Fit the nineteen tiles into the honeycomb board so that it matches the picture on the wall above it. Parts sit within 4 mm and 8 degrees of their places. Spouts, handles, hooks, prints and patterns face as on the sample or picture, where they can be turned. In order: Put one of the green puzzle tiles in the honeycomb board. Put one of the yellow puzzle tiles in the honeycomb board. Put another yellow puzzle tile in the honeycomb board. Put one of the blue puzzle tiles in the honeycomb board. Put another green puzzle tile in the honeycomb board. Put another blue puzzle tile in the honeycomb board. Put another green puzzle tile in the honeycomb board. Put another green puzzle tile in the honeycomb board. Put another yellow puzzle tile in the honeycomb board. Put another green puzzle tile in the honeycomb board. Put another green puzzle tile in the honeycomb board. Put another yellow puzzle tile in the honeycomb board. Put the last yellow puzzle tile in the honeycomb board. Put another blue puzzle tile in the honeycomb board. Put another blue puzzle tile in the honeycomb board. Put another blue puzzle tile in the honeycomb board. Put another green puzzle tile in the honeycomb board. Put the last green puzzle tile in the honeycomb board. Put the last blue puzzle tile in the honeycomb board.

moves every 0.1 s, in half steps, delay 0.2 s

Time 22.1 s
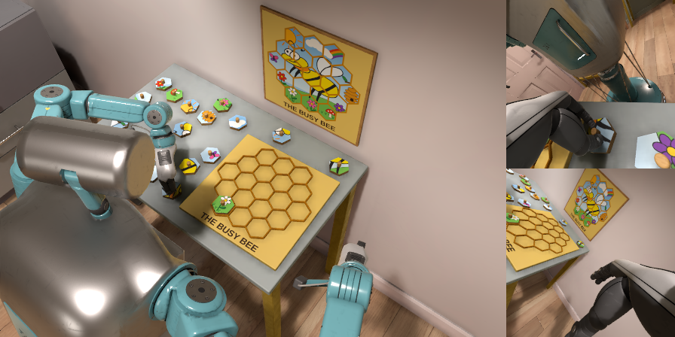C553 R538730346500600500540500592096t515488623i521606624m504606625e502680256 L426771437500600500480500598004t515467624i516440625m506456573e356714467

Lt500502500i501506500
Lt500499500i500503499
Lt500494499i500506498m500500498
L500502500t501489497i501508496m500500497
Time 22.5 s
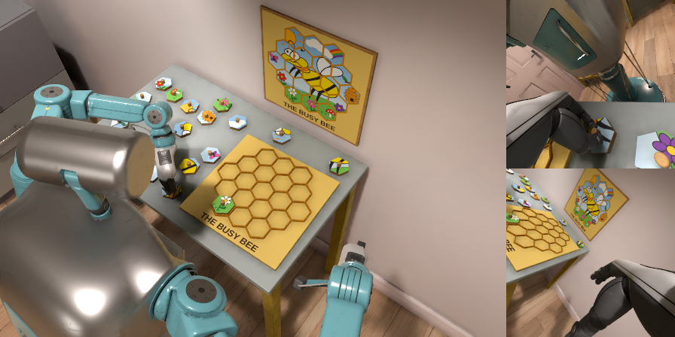C553 R538730346500600500540500592096t515488623i521606624m504606625e502680256 L426771437500600500480500598003t515468624i516444626m506457574e356714467

Lt501489497i502509497m500500497
L499500498t501488497i502510497m500500497
L499490498t501489497m500500497
L500478500m500500497
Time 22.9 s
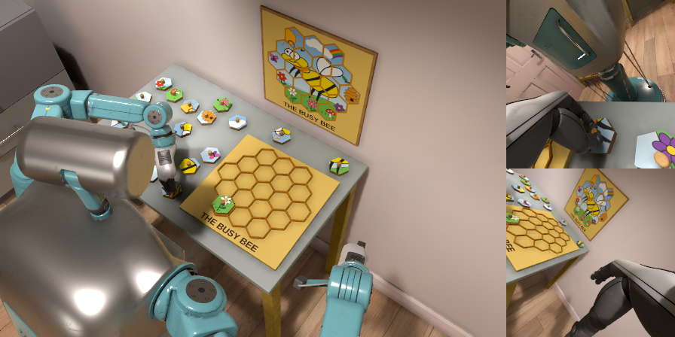C553 R538730346500600500540500592096t515488623i521606624m504606625e502680256 L426771437500600500480500598001t515466624i517444626m506456571e356714467

L504462501500498500500i501511496m500500497
L511452501500492500500
L534450503500478500500m500500497
L559458505500462500500e525478508
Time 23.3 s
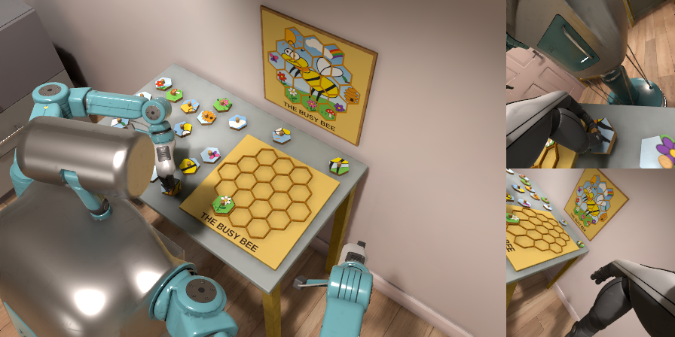C553 R538730346500600500540500592096t515488623i521606624m504606625e502680256 L428763437500600500476500597001t515466624i516444626m506456567e355711467

L589472507500442500500m500500497e539482508
L608486508500428500500e550490507
L619494510500422500500e560494507
L623500511499420498500m500499498e568490505
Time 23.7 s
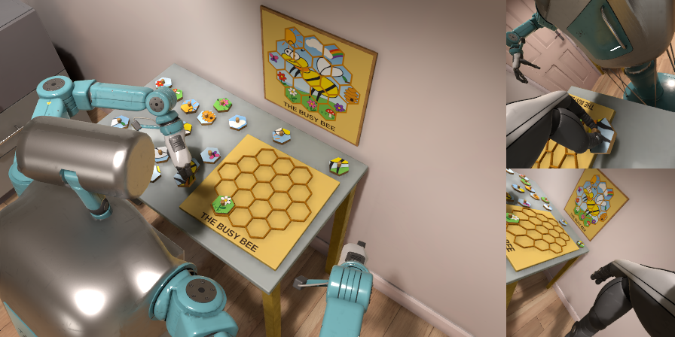C553 R538730346500600500540500592096t515488623i521606624m504606625e502680256 L444758438499600500443499582001t515466624i516444626m506456564e363708469

L623504511499420498500
L619506510501422498500
L603508508501430498500
L585510506501444498500
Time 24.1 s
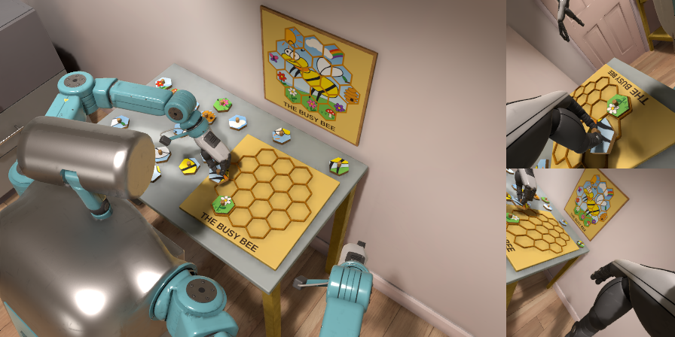C553 R538730346500600500540500592096t515488623i521606624m504606625e502681256 L472759440499600500405499532001t515466624i516444626m506455563e379706469

L553510504501464498500
L525510502501482498500
hold
L502502501
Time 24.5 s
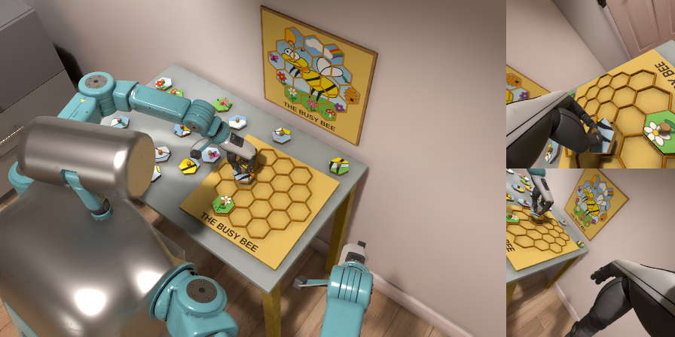C553 R538730346500600500540500592096t515488623i521606624m504606625e502681256 L482760441500600500400500510001t515466624i516444626m506455562e389706467

hold
hold
hold
L500510500
L498520501
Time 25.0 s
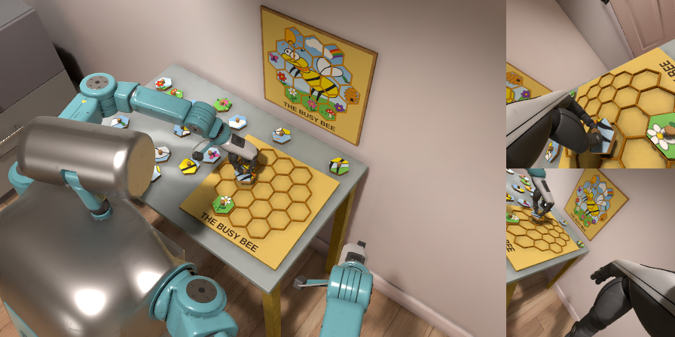C553 R538730346500600500540500592096t515488623i521606624m504606625e502681256 L482760441500600500401500510001t515466624i516444626m506455562e390706467

L498524501
L500524500
L500520500
L500518500
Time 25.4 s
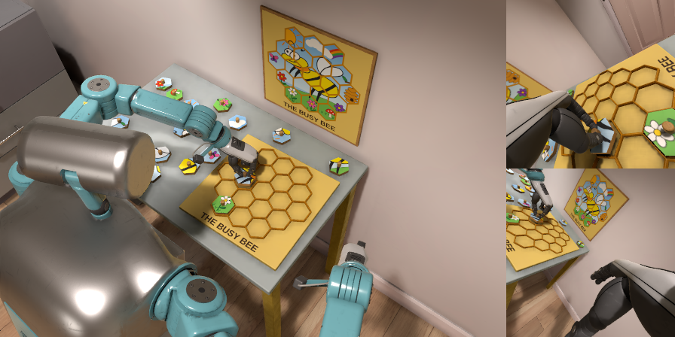C553 R538730346500600500540500592096t515488623i521606624m504606625e502681256 L482765441500600500401500510001t515466624i516444626m506455562e390709467

L500512500
L500508500t501492498i501508498
Lt500497499i500503499
Lt500501500i500499500
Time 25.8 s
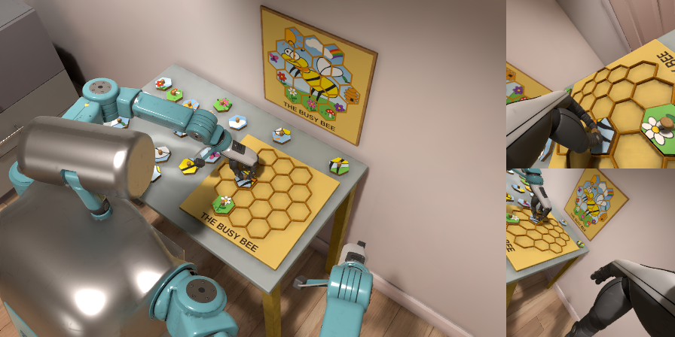C553 R538730346500600500540500592096t515488623i521606624m504606625e502681256 L482768441500600500401500510002t515466624i516444626m506455562e390711467

Lt500501500
Lt500502500i500498500
Lt500502500i499497500
Lt500505500i499493500m500500502
Lt500503500i499492499
Lt500501500i499493499m500501507
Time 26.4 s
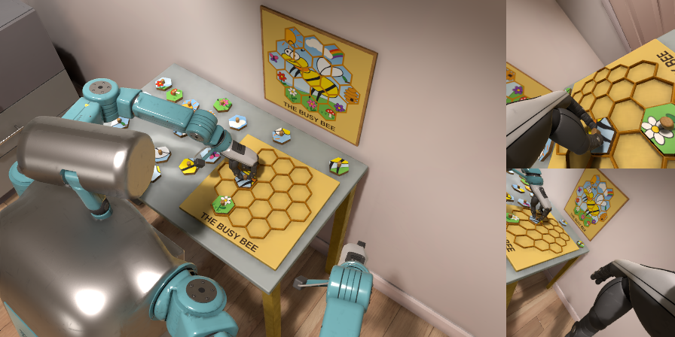C553 R538730346500600500540500592096t515488623i521606624m504606625e502681256 L482768441500600500401500510006t515469624i516441626m506455562e390711467

Lt500499500i500497500m500501504
Lt500501500i500498500m500501507
L500492500m500500505
L500484500m500500505
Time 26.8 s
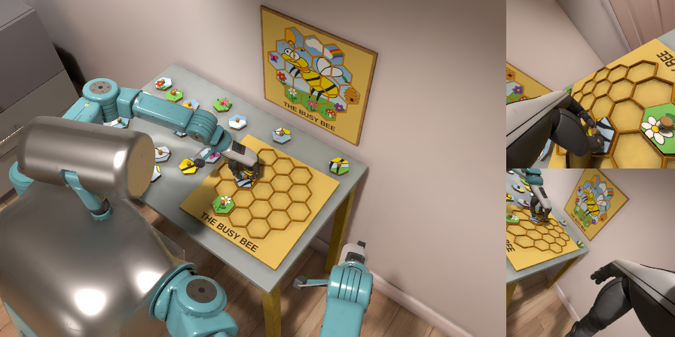C553 R538730346500600500540500592096t515488623i521606624m504606625e502681256 L482768441500600500401500510011t515471624i515434625m506456568e390711467

L500474500i500501500
L497470505m500500502e499476502
L489468522500494500500
L475470540500486500500
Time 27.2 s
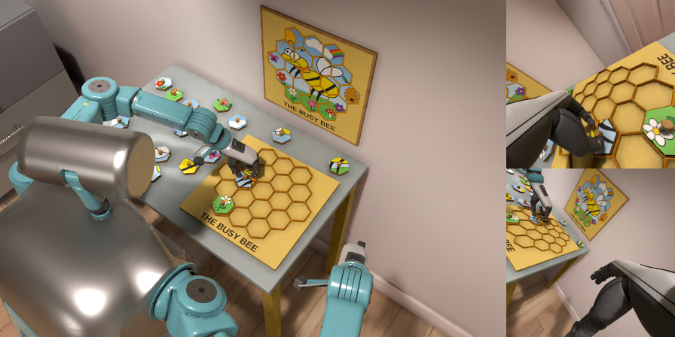C553 R538730346500600500540500592096t515488623i521606624m504606625e502681256 L482763442500600500401500510012t515472624i515433625m506457574e389708467

L460482567500476500500
L448490591500468500500
L439498605501464502500
L436500608501462502500e429492505
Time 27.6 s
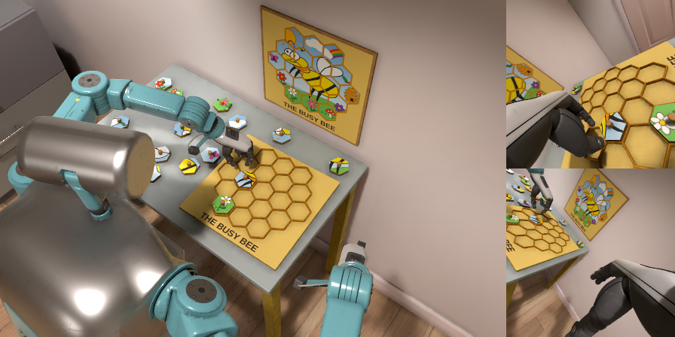C553 R538730346500600500540500592096t515488623i521606624m504606625e502681256 L476759452500600500400500497012t515472624i515434625m506457574e379705469

L434500609500462500500e434490501
L434498609500462500500
L434500609500462500500
L436502608500462500500
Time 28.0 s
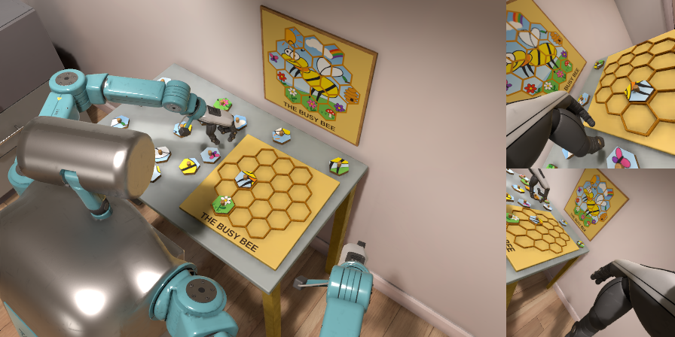C553 R538730346500600500540500592096t515488623i521606624m504606625e502681256 L460758478500600500406500467012t515472624i515434625m506457574e365704469

L436500608500462500500
L436500608502462501500e472494495
L436506608502462501500e481494497
L439512605500462500500e487500497
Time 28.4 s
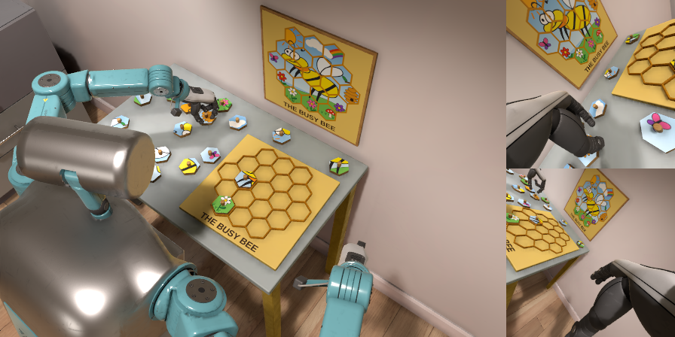C553 R538730346500600500540500592096t515488623i521606624m504606625e502680256 L448759498500600499417500445012t515472624i515434625m506457574e356704468

L444520592500466500500e496506499
L456522574502474501500
L473520545502484501500
L489516522
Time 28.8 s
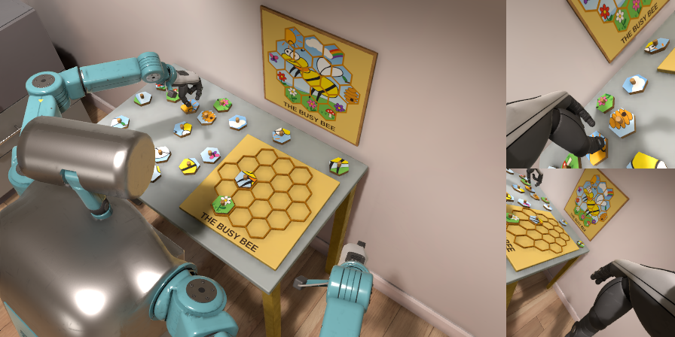C553 R538730346500600500540500592096t515488623i521606624m504606625e502680256 L436762519500600499433499425012t515472624i515434625m506457574e355705468

L498510507500498500500
L499506502
L500502500
hold
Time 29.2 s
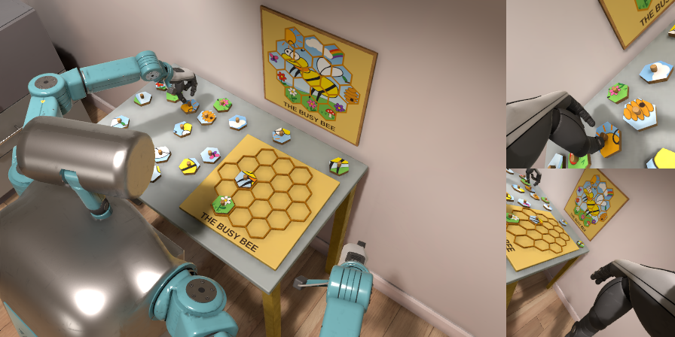C553 R538730346500600500540500592096t515488623i521606624m504606625e502680256 L433765523500600500437499422012t515472624i515434625m506457574e356706468

hold
L499510498
L499520498t500498500i500502500
L500526500t500497499
L500524500t501493498i501506498m500500498
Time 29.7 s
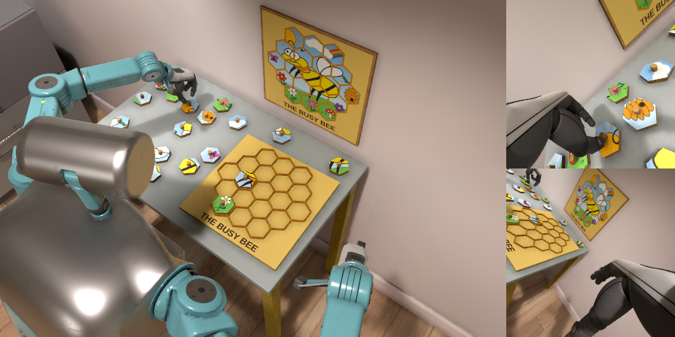C553 R538730346500600500540500592096t515488623i521606624m504606625e502680256 L433767523500600500437500422012t515472624i515434625m506457574e356706468

L500520500t500499500i500501500m499500500
L500516500t500497500i500503500m500500499
L500510500t499502501i499498501m500500501
Lt500497501i500503501
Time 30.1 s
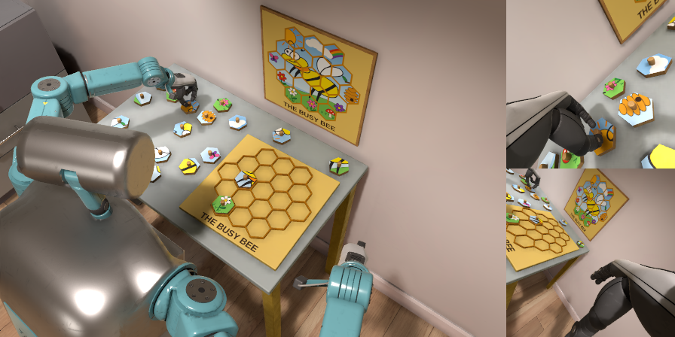C553 R538730346500600500540500592096t515488623i521606624m504606625e502680256 L433771523500600500437500422007t515468624i516437625m506457573e356708468

Li500503501
Lt500495500i500504500
Lt500499500i501507500
Li501507500
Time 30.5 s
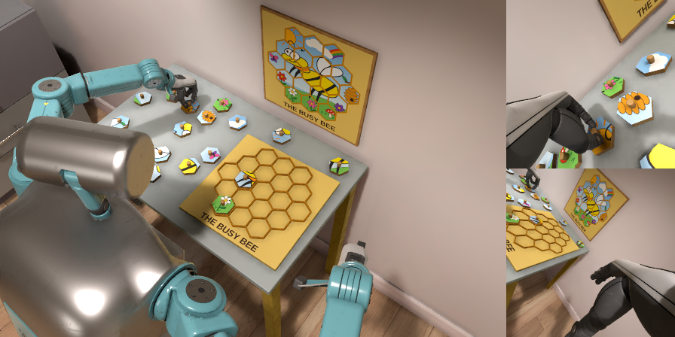C553 R538730346500600500540500592096t515488623i521606624m504606625e502680256 L433771523500600500437500422003t515466625i515440626m506457574e356708468

hold
Lt500493498i500504498
L500502500500500500500t501488497i501507497m500500497
L500500500t501485496i502509496
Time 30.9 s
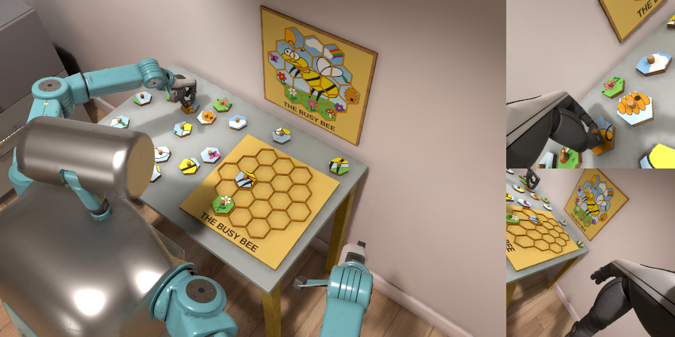C553 R538730346500600500540500592096t515488623i521606624m504606625e502680256 L433771523500600500437500422002t515467625i516444627m506457574e356708468

L500490500t501487496i502510496m500500497
L500478500m500500497
L504462499m500500497
L508452492500504500500t501490497m500500497
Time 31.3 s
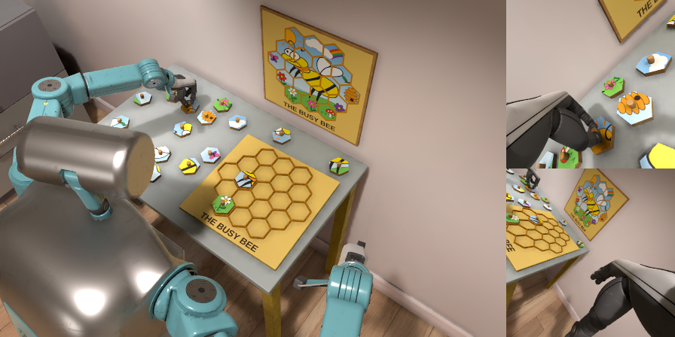C553 R538730346500600500540500592096t515488623i521606624m504606625e502680256 L433769523500600500437500422000t515464624i516442626m506457570e356708468

L526450474500516500500
L548456456500530500500m500500497e511480503
L571472433500542500500e524486506
L588486419500552500500e539496506
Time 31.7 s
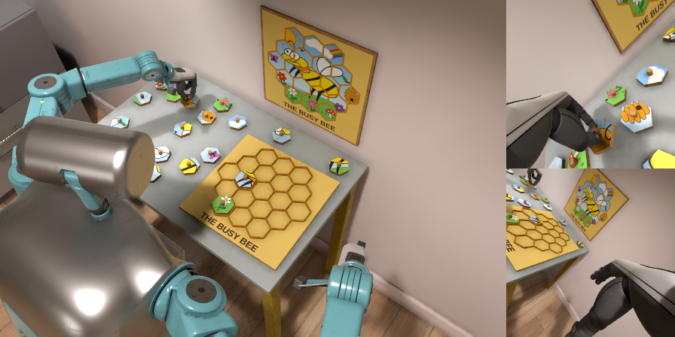C553 R538730346500600500540500592096t515488623i521606624m504606625e502680256 L439760518500600500429500430000t515464624i516442626m506456567e357704468

L596494410500556500500m500500497e552504507
L596498410500558500500e561506504
L596500410498558501500e569508502
L596500410498556501500m500499499e578510498
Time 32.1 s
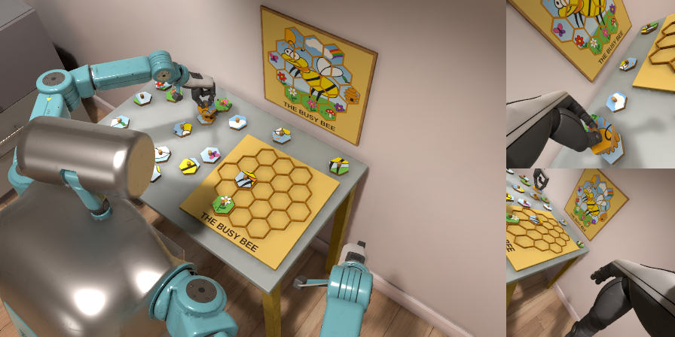C553 R538730346500600500540500592096t515488623i521606624m504606625e502681256 L455758502500600501409500457000t515464624i516442626m506456564e367704470

L598502410500556500500e587512493
L596500410499558498500e594512487
L596504410499558498500e600516478
L593506413500556500500e605516468
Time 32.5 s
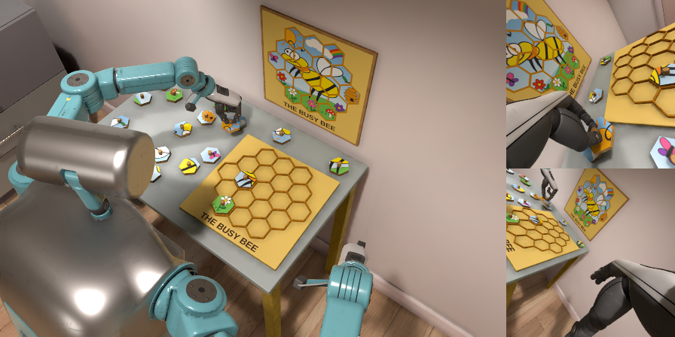C553 R538730346500600500540500592096t515488623i521606624m504606625e502681256 L476758483499600500400499498000t515464624i516442626m507455563e385706468

L581510423500548500500e597514462
L564510439499540498500
L540510462499524498500
L518508483502512499500
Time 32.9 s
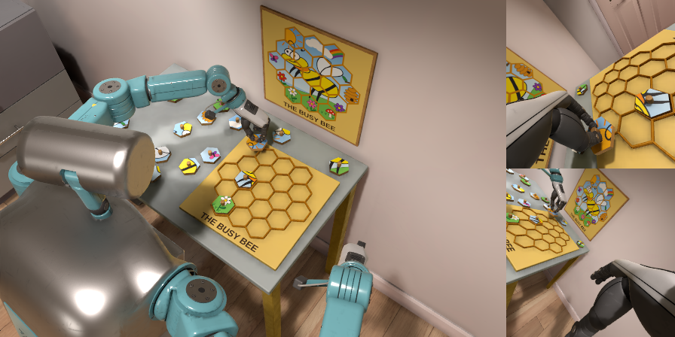C553 R538730346500600500540500592096t515488623i521606624m504606625e502680256 L494759466500600500406500535000t515464624i516442626m507455563e405709461

L507504496
L502502499
hold
Lt502489497
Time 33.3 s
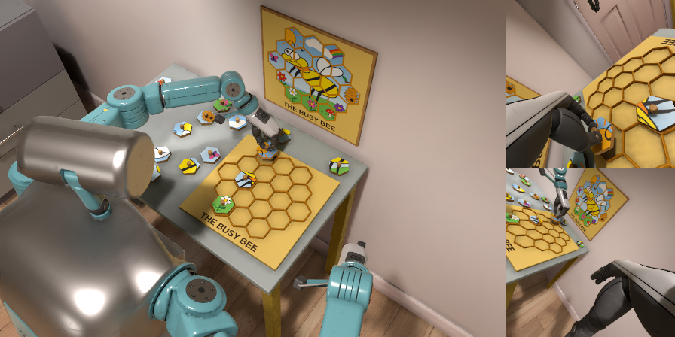C553 R538730346500600500540500592096t515488623i521606624m504606625e503680256 L498761462500600500410500543000t515464624i516442626m507455563e409710459

hold
hold
L497508503498496501500
L495518503498492501500
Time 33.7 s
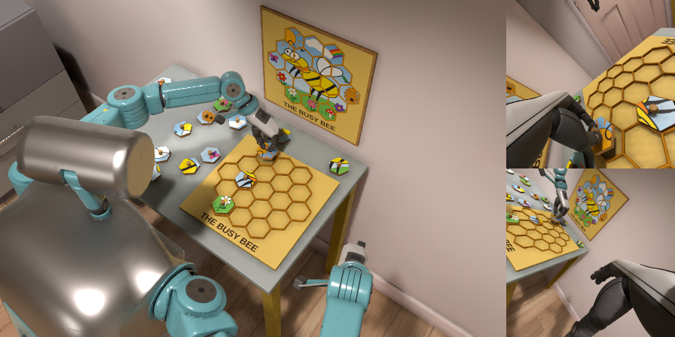C553 R538730346500600500540500592096t515488623i521606624m504606625e502680256 L498761462500600501410500543000t516464625i516442626m507455563e409710459

L497524503
L499524502500496500500
L498522501
L498518501
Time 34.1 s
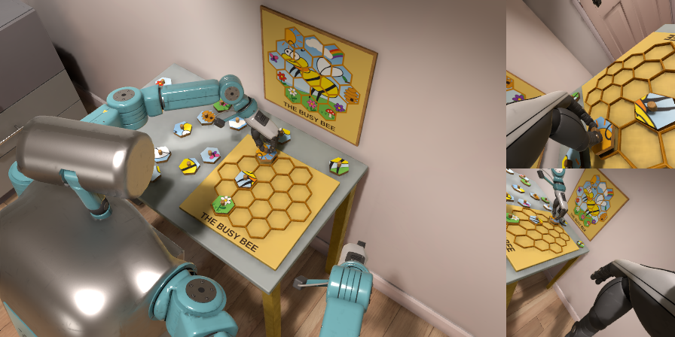C553 R538730346500600500540500592096t515488623i521606624m504606625e502680256 L497765463500600500408500540000t516464625i516442626m507455563e408713459

L500512500
L500508500t501492497i501509497
Lt500497499i500503499
Lt500501500i500499500
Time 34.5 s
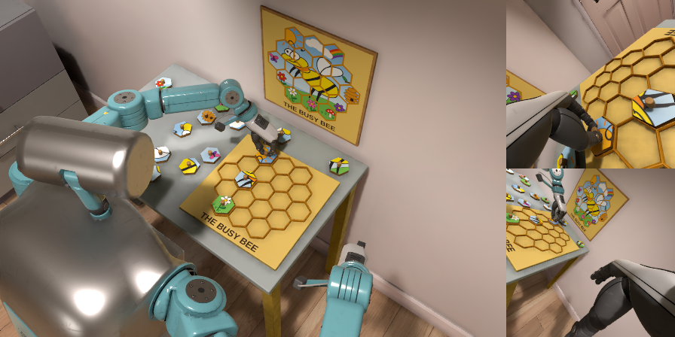C553 R538730346500600500540500592096t515488623i521606624m504606625e502680256 L497767462500600500408500539002t516465625i516442626m507455563e407714459

Lt500501500i500498500
Lt500502500i500498500
Lt500503500i500497500
Lt500505500i499495500m500500502
Lt500504500i499494500
Lm500501507
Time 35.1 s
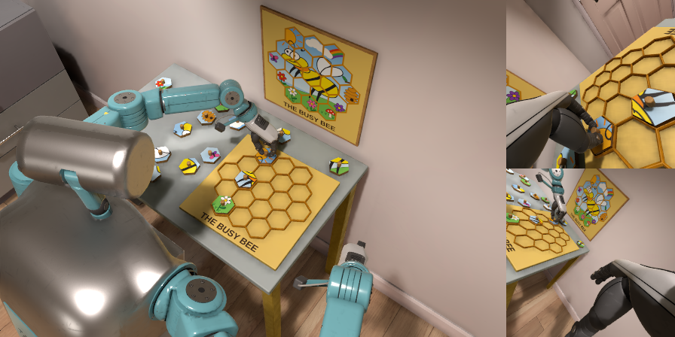C553 R538730346500600500540500592096t515488623i521606624m504606625e503680256 L497768463500600500408500539006t516468625i516439626m507455563e407714459

Li499497500m500501504
Lt500502500i499496500m500502505
L500494500m500501504
L500484500i499497500
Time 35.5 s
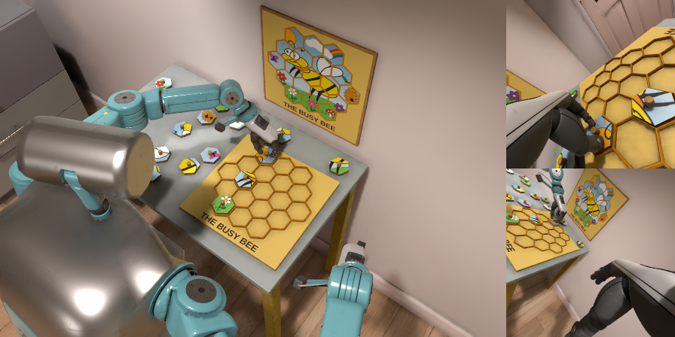C553 R538730346500600500540500592096t515488623i521606624m504606625e502680256 L497768463500600500408500539011t515471625i515434625m507457569e407714459

L500474500i500500499m500500502
L496468501500504500500i501502500m500499502
L476468504500516500500
L452470507500532500500i500501500
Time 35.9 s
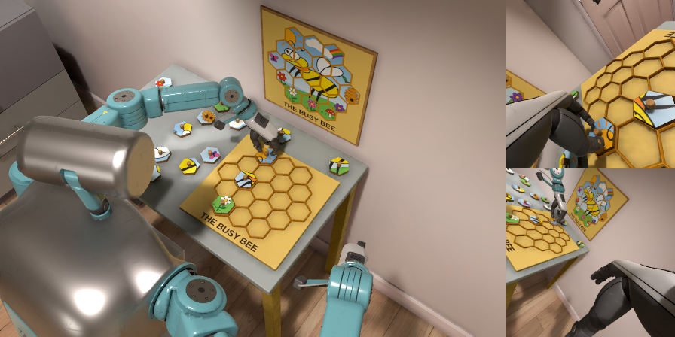C553 R538730346500600500540500592096t515488623i521606624m504606625e502680256 L497764463500600500408500540012t515472625i515432625m507458572e407712459

L416480510500552500500e457492524
L390492513500570500500
L374504515500580500500
L371512514499582502500
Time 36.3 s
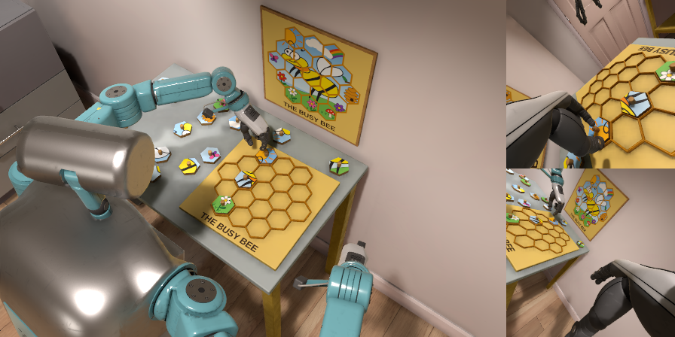C553 R538730346500600500540500592096t515488623i521606624m504606625e502680256 L484759464500600500423500564012t515472625i515433625m507457574e398711464

L385518512499574502500
L408522510499560502500
L444522507499538502500
L472518503499520502500
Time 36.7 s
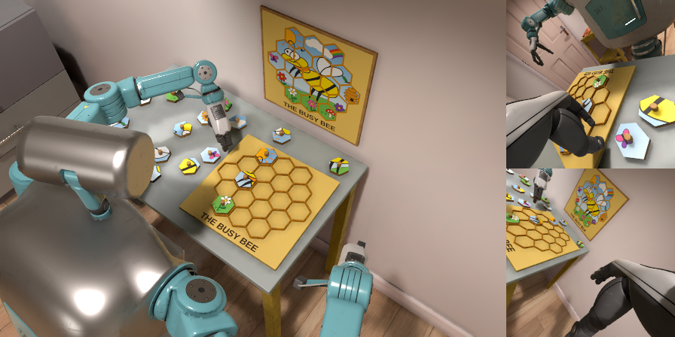C553 R538730346500600500540500592096t515488623i521606624m504606625e502680256 L459761467501600500468500595012t515472625i515433625m507457574e389713466

L490512501
L498506501
Le501492502
hold
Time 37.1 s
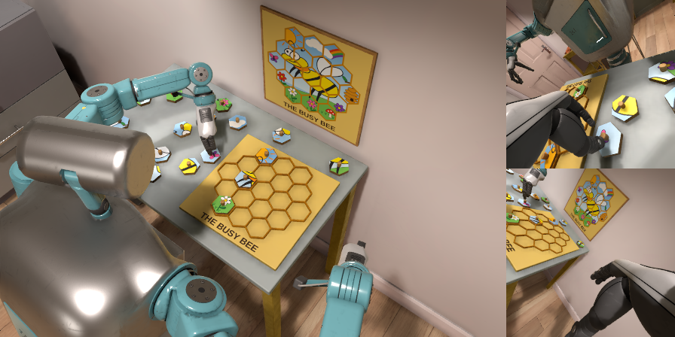C553 R538730346500600500540500592096t515488623i521606624m504606625e502680256 L454764468500600500480500598012t515472625i515433625m507457574e389714466

L500500500
hold
hold
L500510500
L500520500t500498500i500502500
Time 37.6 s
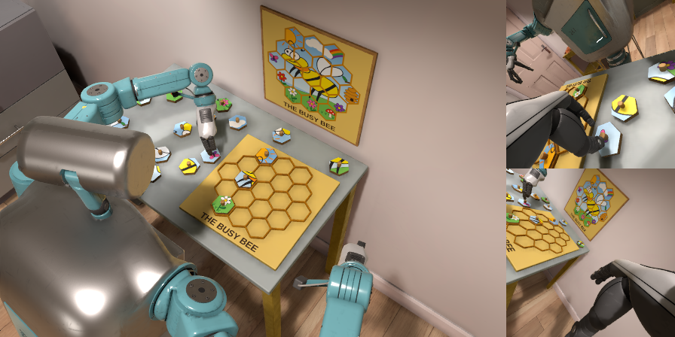C553 R538730346500600500540500592096t515488623i521606624m504606625e502681256 L454765468499600500480500598012t515472625i515433625m507457574e389713466

L500526500t500497499
L498526501t500493498i501505499m500500498
L500522500501500498500t500499500i500499500m499500501
L500516500t500498500i500503500m499500500
